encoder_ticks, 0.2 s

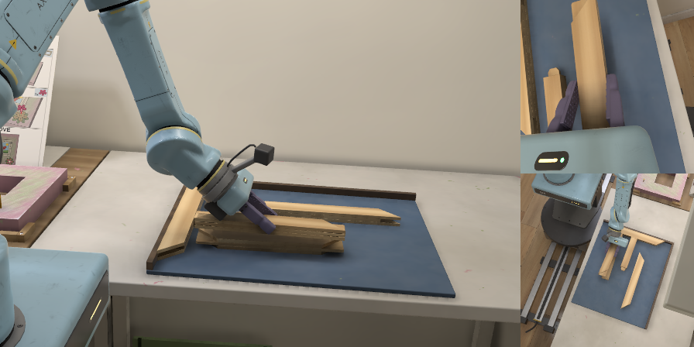R joints -83 51 -23 121 -111 36 -17, 390 380 60, 78 -4 -63, -5 -100 0, 35. Torso joints 541. Camera 393 -577 483, -2 94 -33, 100 4 5
1106,2632,1788,3424,781,2461,1858,35,541

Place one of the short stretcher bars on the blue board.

1154,2623,1818,3508,593,2521,1991,0,541
